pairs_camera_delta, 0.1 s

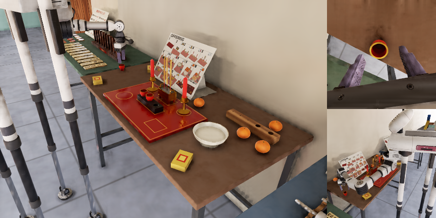R -286 -338 1674, -1 87 49, -20 48 -85, 64. Base. Camera 631, 1 -87 -50

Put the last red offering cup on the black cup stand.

position x=-3 y=+10 z=+15 rotation rx=+0.4 ry=+0.0 rz=+0.0 | base forward=+0 left=+0 turn_left=+0.0
